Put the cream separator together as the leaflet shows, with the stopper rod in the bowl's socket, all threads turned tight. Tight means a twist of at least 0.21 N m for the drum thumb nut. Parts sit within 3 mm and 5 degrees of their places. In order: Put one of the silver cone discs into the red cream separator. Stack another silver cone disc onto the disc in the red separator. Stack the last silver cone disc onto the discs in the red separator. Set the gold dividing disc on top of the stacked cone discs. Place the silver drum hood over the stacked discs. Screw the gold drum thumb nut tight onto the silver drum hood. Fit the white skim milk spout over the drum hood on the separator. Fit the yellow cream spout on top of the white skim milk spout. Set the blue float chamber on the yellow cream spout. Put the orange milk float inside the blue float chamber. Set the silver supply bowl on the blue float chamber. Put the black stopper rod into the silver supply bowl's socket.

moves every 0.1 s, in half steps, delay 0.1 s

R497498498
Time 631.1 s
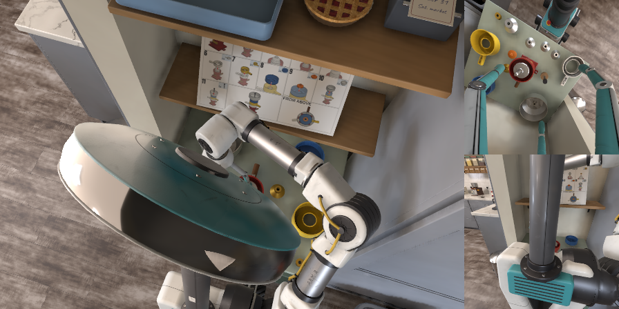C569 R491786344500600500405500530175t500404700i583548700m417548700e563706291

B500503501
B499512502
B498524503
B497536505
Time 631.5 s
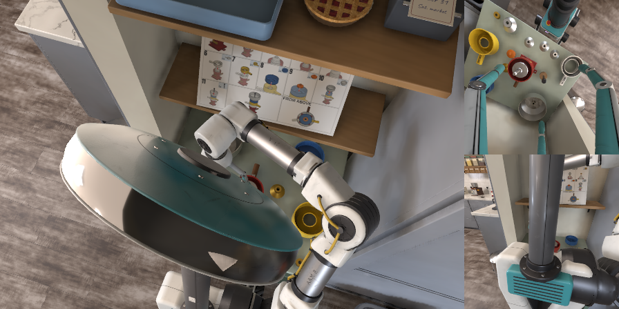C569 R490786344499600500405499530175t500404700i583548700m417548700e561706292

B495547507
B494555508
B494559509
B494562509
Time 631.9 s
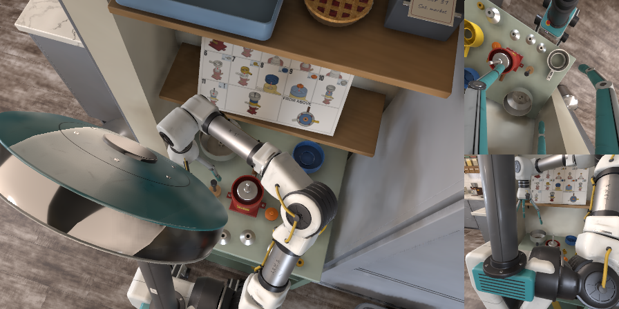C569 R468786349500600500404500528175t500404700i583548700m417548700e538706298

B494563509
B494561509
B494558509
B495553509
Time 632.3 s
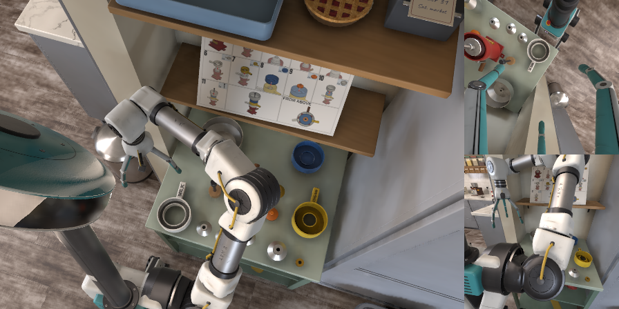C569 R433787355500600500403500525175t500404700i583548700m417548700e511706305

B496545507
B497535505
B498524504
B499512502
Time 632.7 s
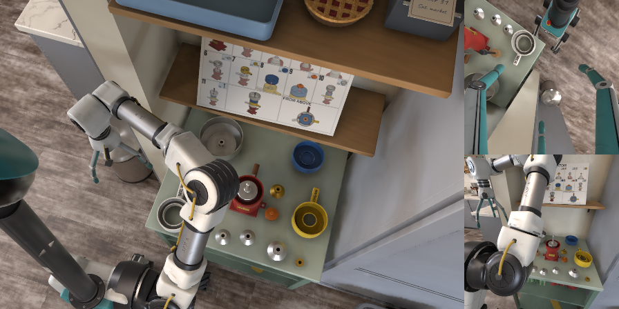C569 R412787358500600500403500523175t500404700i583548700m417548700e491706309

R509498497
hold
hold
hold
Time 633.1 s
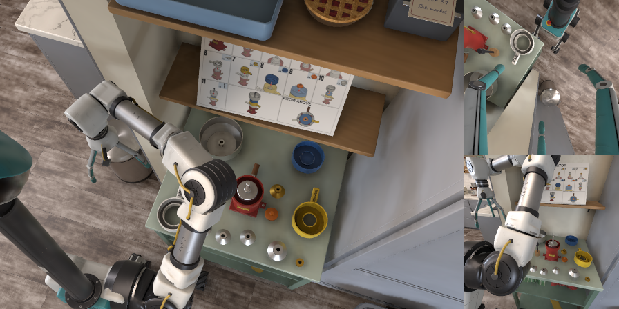C569 R412786358500600500403500523175t500404700i583548700m417548700e489706310

hold
R496498499 B500500500
Re517526526
Re529550546
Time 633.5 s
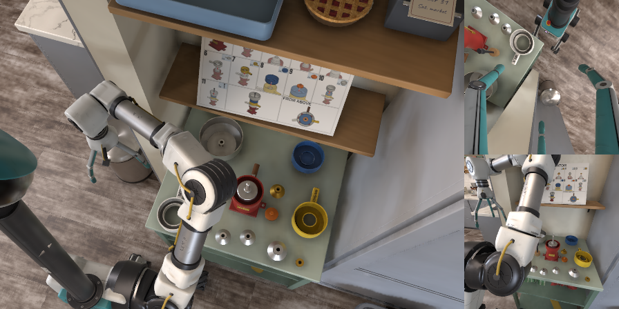C569 R412786358500600500403500523175t500404700i583548700m417548700e488706310

Re535568559
Re531574562
R497498498e525578563
Re518580563
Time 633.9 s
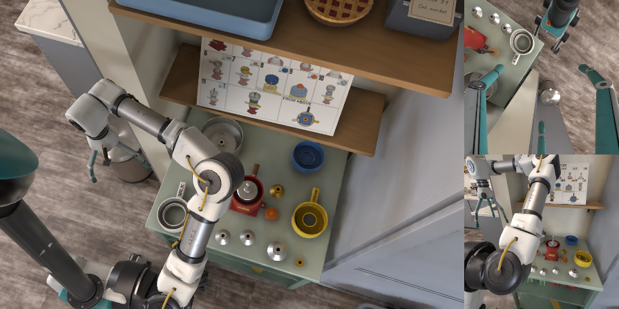C569 R412786358500600500403500523175t500404700i583548700m417548700e492715318

Re515582561
Re509584559
Re503568545
hold
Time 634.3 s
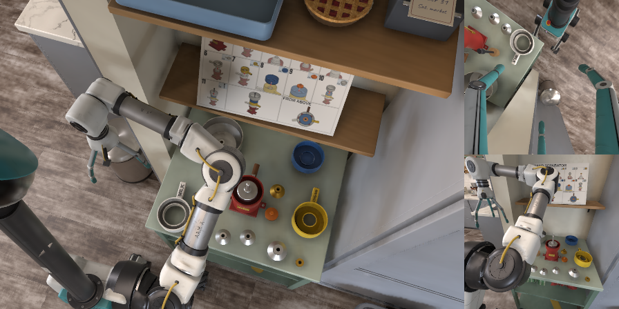C569 R412786358500600500403500523175t500404700i583548700m417548700e495728328

hold
hold
hold
hold
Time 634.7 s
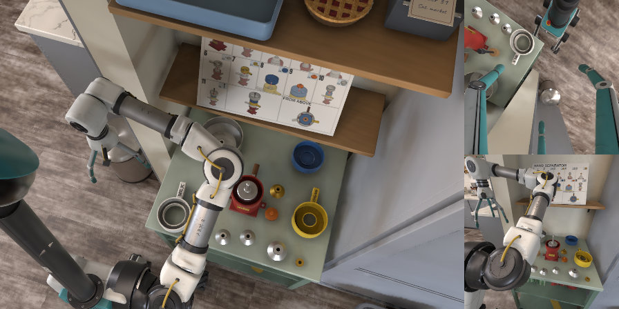C569 R412786358500600500403500523175t500404700i583548700m417548700e495733332

R511510491500490500500t500504500i497498500m503498500e519504493
R527526482500478500500t500509500i492495500m508495500e535498480
R550548469500462500500t500512500i490494500m510494500e559498465
R569566458500448500500t500511500i490495500m510495500e583520462
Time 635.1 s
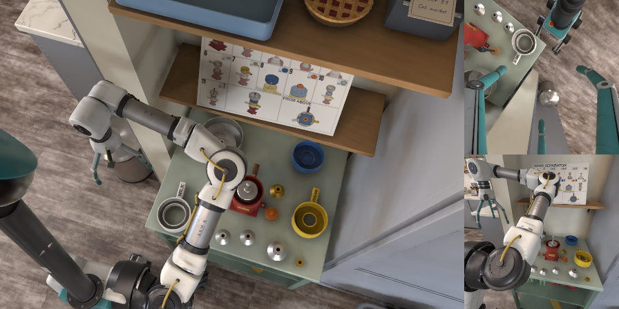C569 R415789356500600500401500516164t500411700i577544700m423544700e497733330

R583578448500438500500t500511500i490495500m510495500e597546464
R588584444500432500500t500511500i491495500m509495500e600566466
R591586443498430499500t500511500i491494500m509494500
R590586442498428499500t500511500i491494500m509494500
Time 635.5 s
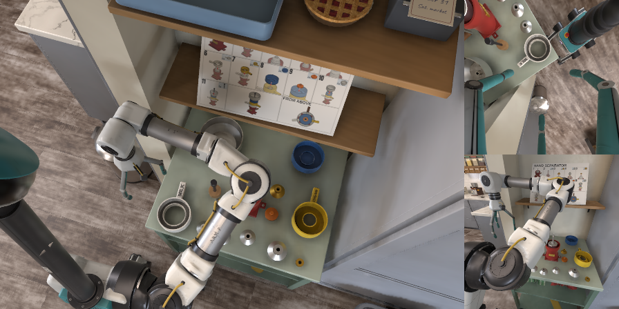C569 R429803348500600500402500479134t500427700i564537700m436537700e512738324

R591586440498428499500t500511500i490494500m510494500
R590588442501430498500t500511500i490495500m510495500
R591588443501430498500t500511500i490495500m510495500
R590588442501430498500t500511500i490494500m510494500
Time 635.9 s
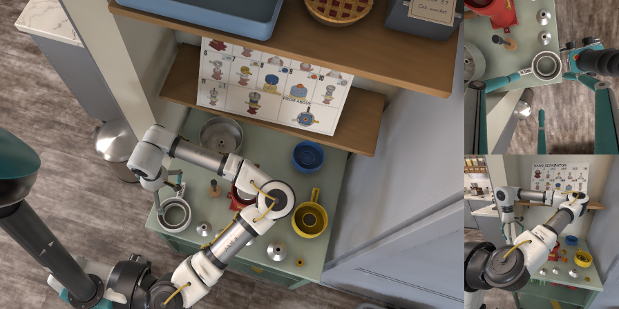C569 R443816340499600500416500445108t500440700i553530700m447530700e528751316

R590588442498430499500t500512500i490494500m510494500e579574404
R588590444498430499500t500512500i490494500m510494500
R587592445498432499500t500512500i490494500m510494500
R582596446501436498500t500512500i489494500m510494500
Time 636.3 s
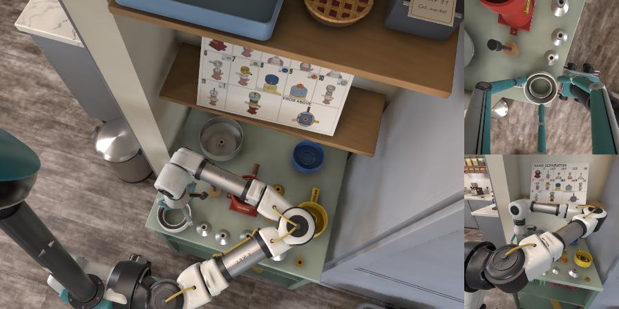C569 R461834329499600500450500414073t500458700i538522700m462522700e542764300

R571596456501444498500t500512500i489494500m511494500
R556590463501456498500t500506500i489494500m511494500
R536572476499470497500t500506500i495497500m505497500
R519552486t500502499i499499499m501499499
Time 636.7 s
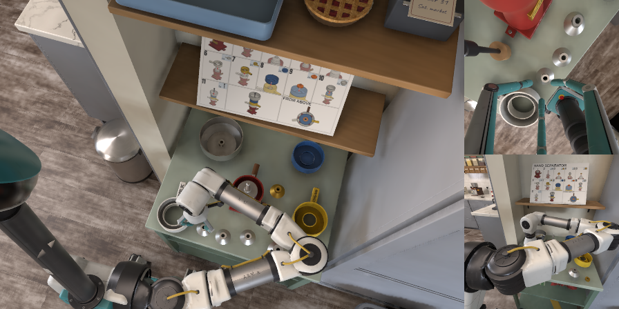C569 R473850322499600500479500402044t500471700i524514700m476514700e551775282

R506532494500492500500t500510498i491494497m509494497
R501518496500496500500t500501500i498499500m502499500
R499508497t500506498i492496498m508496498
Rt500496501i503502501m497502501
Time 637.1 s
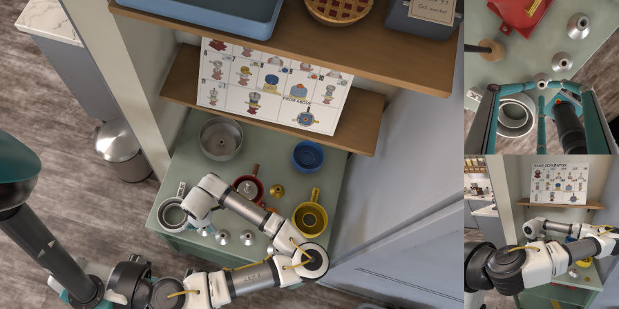C569 R475856321500600500484500401032t500477699i519511699m480511699e552779278

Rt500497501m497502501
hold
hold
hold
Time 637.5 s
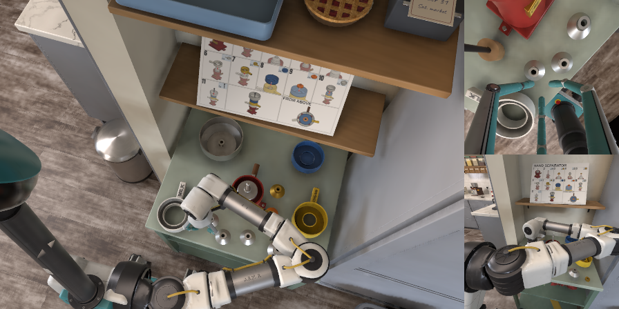C569 R475856321500600500484500401037t500475699i521512699m478513699e552779278

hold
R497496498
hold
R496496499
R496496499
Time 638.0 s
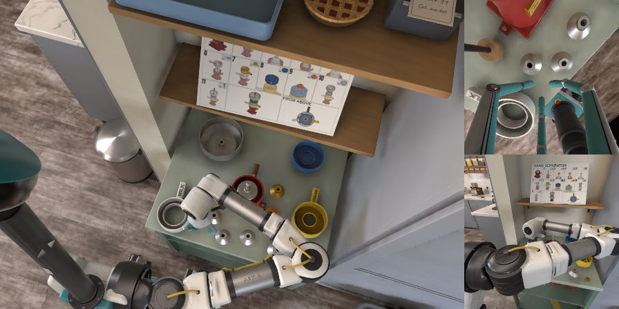C569 R475856321500600500484500401037t500475699i521512699m478513699e552779278

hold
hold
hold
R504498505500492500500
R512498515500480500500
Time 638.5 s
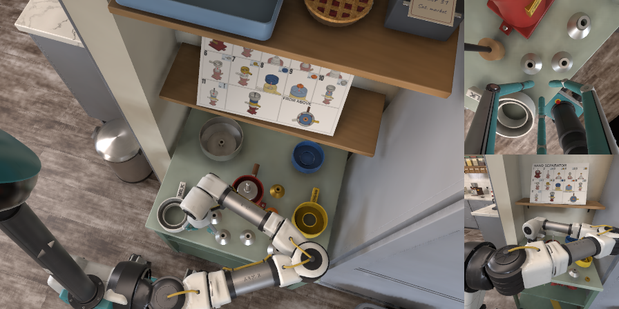C569 R475856321500600500485500401037t500475699i521512699m478513699e552779279

R523498530500464500500
R531498540501452498500
R533498544501450498500
R529498539501454498500
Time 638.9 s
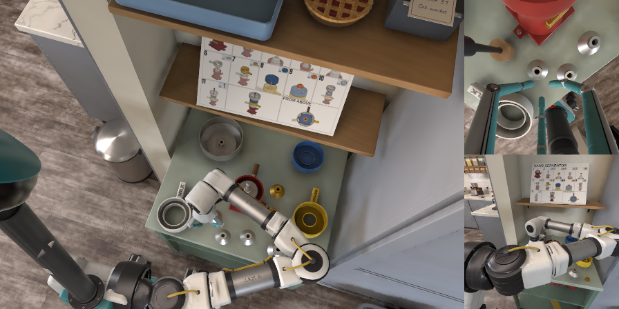C569 R478856325500600500502500400037t500475699i521512699m478513699e552779277

R522498529502466501500
R514496519502476501500
R509496511500486500500
R504498505501490498500
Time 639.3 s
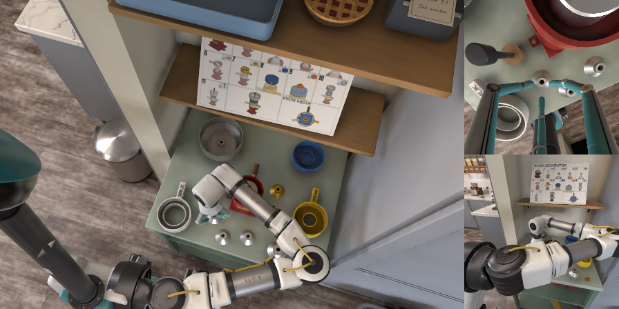C569 R483856331500600500525500403037t500475699i521512699m478513699e552779276

R501498503
hold
hold
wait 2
R498514499
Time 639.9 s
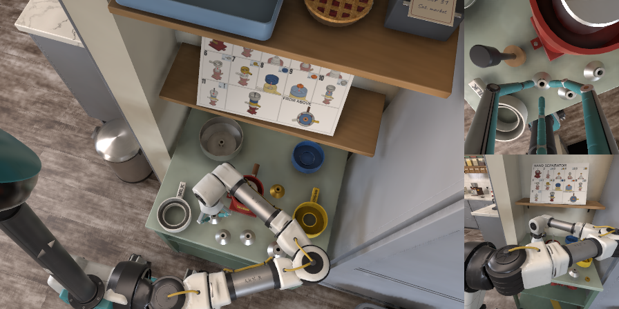C569 R483856332500600501528500404037t500475699i521512699m478513699e552779276

R500528500
R500538500
R500534500
R497524501
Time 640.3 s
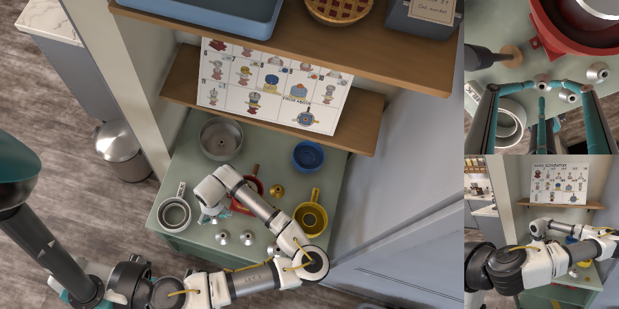C569 R484860332500600500528500404037t500475699i521512699m478513699e552781276

R498516499500500500500
hold
hold
hold
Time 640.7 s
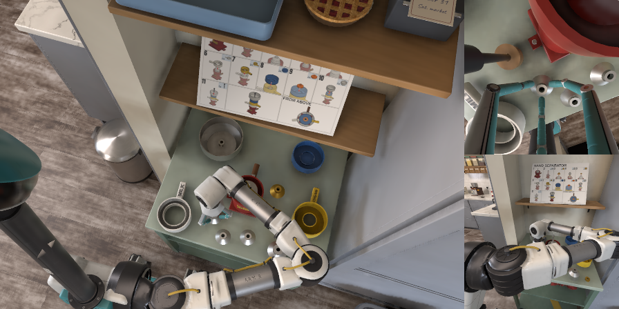C569 R484864332500600500528500404037t500475699i521512699m478513699e552782277

hold
Rt500505500i497498500m504498500
hold
Rt500505500i497498500m504498500
Rt500505500i497498500m504498500
Rt500505500i497498500m504497500
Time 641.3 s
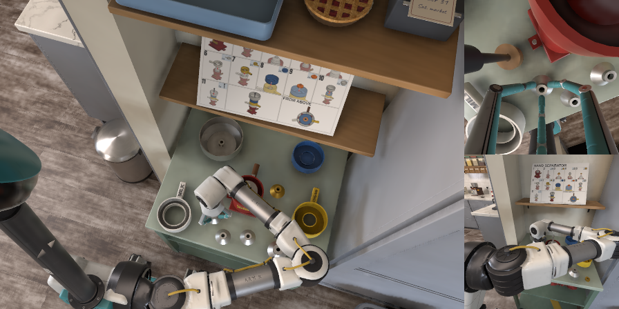C569 R484864332500600500528500404029t500480699i519511699m482511699e552782276

Rt500505500i497498500m504497500
Rt500501500i497498500m500499500
Rt500503499i497498499m504498499
Rt500509496i489494496m512493495
Rt500515494i483490493m519489492
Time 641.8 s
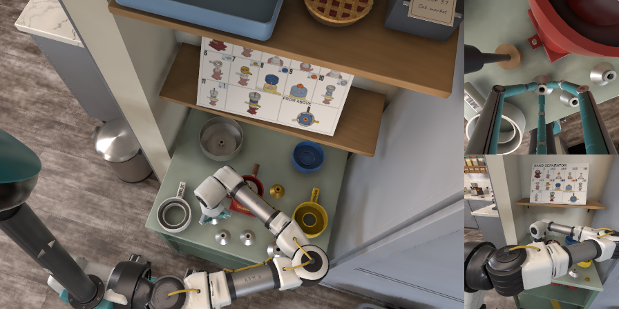C569 R484864332500600500528500404022t500484700i516509699m485509700e552782276

R497490498t500514495
R498474499i483490493
R502448501i482490493m518488493
R508418506e501472488
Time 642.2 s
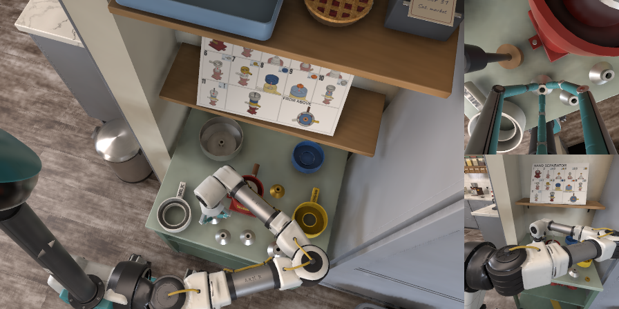C569 R484861332500600500528500404019t500486698i515508699m486509699e552782276

R516396508e504464483
R523382513t500514496i481490493m519487492
R529378515m520487492
R535376519t500515495i480489492m520487491
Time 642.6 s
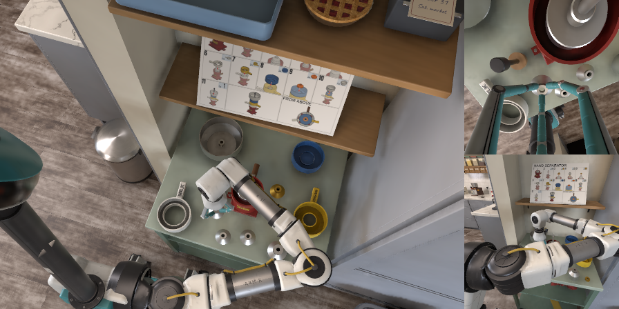C569 R487844334500600501528501404019t500486699i514509699m486509699e553776275

R539376521i481489492m521487491
R544378525498498499500
R548382525e498466496
R553386528
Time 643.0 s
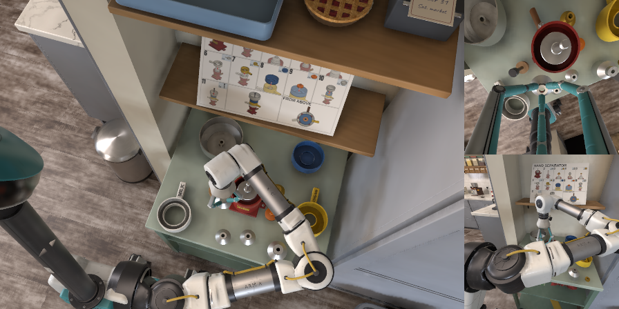C569 R494824338500600500529500404019t500486699i514509699m486509699e553771274

R559396530
R566414535
R568440536
R563468532
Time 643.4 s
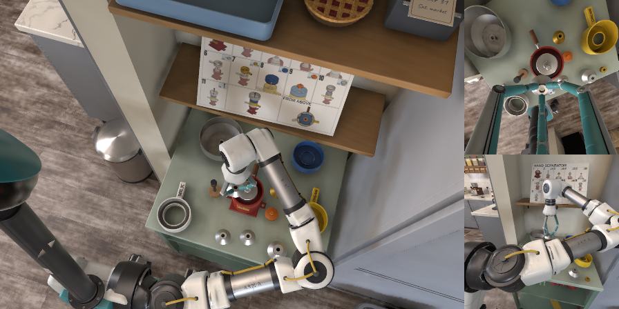C569 R505807343500600500529500404019t500486699i514509699m486509699e552766274

R549492523
R533510515
R519514508
R507512504
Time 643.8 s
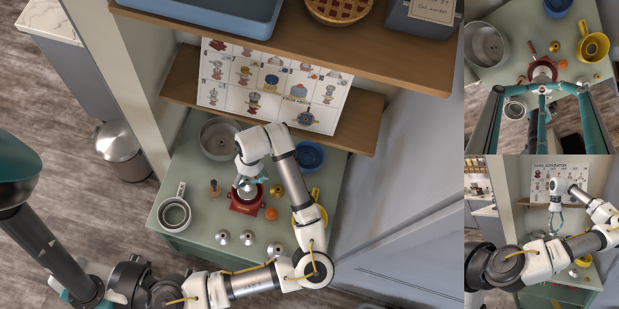C569 R514806347500600500529500404019t500486699i514509699m486509699e552766275

R503508502
hold
R498500499
hold
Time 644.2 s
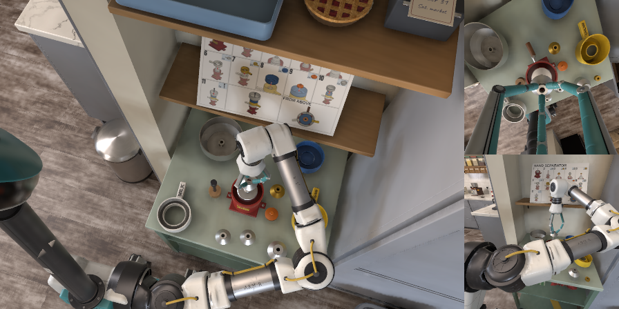C569 R515808348500600500529500404019t500486699i514509699m486509699e552767274

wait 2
R494508498496500502500
R494518498493500503500
R494522498493500503500
R496520499
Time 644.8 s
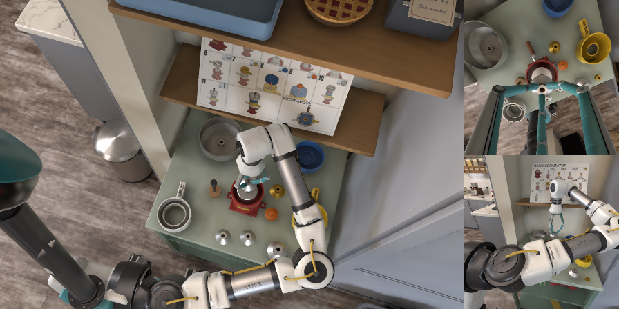C569 R514809348499600498529498404019t500486699i514509699m486509699e552767275

R497518498
R498520499t500514496i480489492
R498534499
R497548498
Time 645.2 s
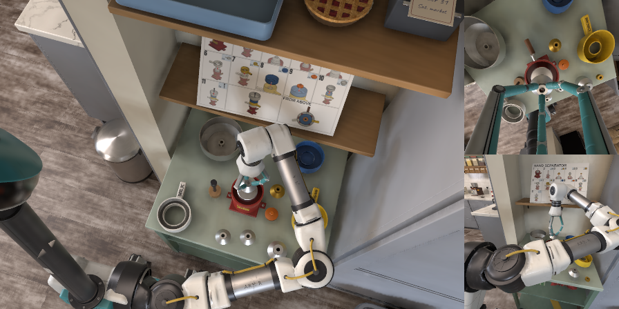C569 R514813348499600497529497404019t500486699i514509699m486509699e552768275

R497560498
R497572498t500515495i482489494m519488493
R497554501t500516494i481489493m520488492
R497532498
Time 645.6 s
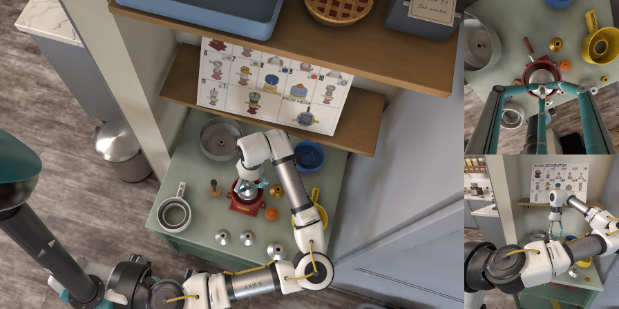C569 R514821348499600496529497404019t500486699i514509698m486509699e553772273

R497518498
R498512499
hold
hold
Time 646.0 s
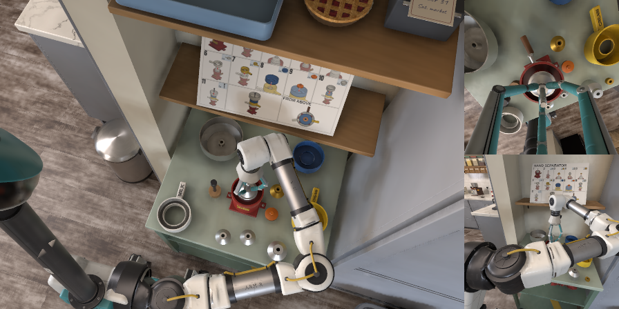C569 R514828348499600496529497404019t500487698i515509699m486509699e553773272

hold
R496498499t500507498i490494497m510493497
Rt500499500i500500501m501500500
Ri501500500m499500500
Rt500499500i501501500m499501500
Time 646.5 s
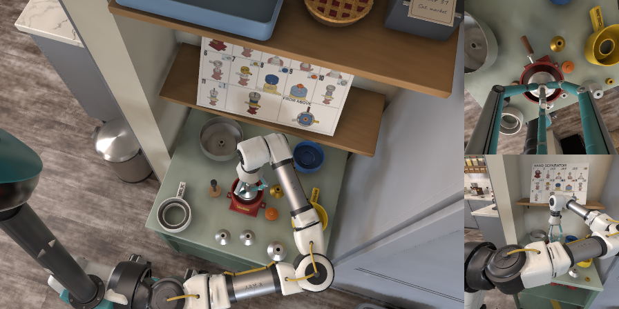C569 R514828348499600497529497404021t500485699i516509700m485510700e553773272

R497496498t500498500i501501500m498501500
R497494498t500497500i502501500m498501500
R497478498t500492501i506503500m494502500e499488497
R498460499t500492501
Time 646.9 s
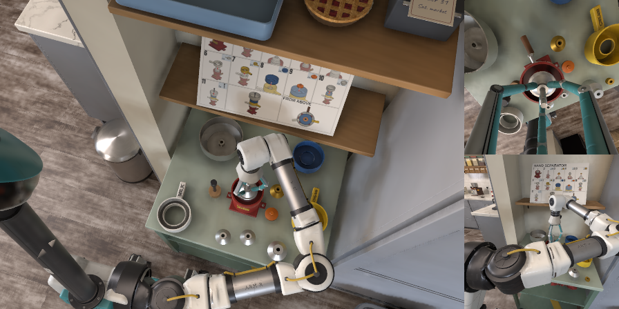C569 R514828348499600496529497404027t500482699i518511699m483511700e553773272

R498432499i502501500
R497414498
R493414496
R489428491
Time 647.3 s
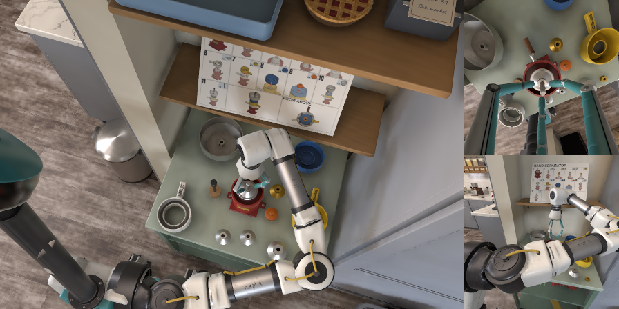C569 R514819348499600497529497404037t500475700i522513699m478513700e553770273

R480458477
R470490463501498498500
R459526443
R450556430503500499500
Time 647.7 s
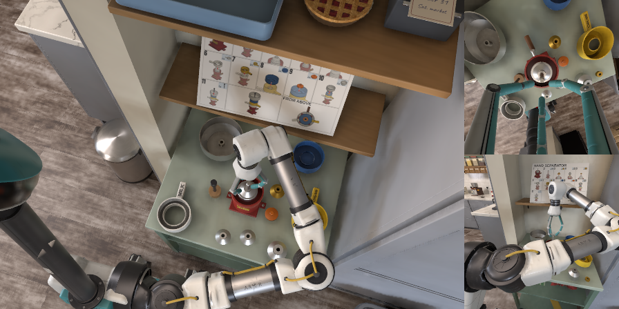C569 R511811344499600497529498404037t500475700i522512699m478513700e552768274

R449578422503500499500
R449590418
R451596419
R453600420502500501500
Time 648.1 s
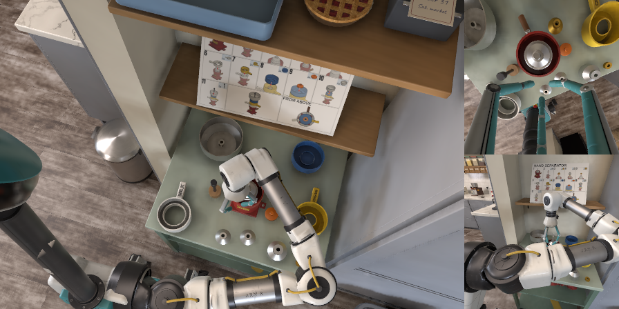C569 R504822333500600499530499405037t500475700i522512699m478513700e554772265

R455602424
R459604429
R465600441500502500500
R472590452
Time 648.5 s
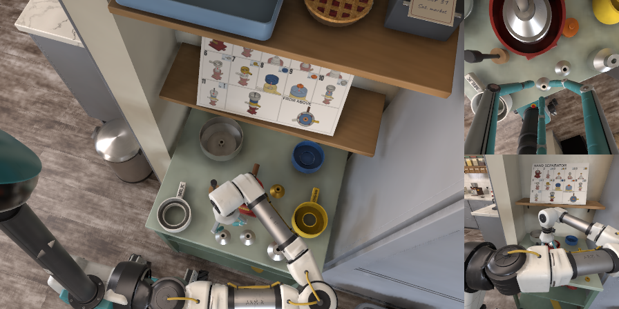C569 R496840320500600500530500404037t500475700i522512699m478513700e555777255

R481570468
R487548479
R492530490
R495516497
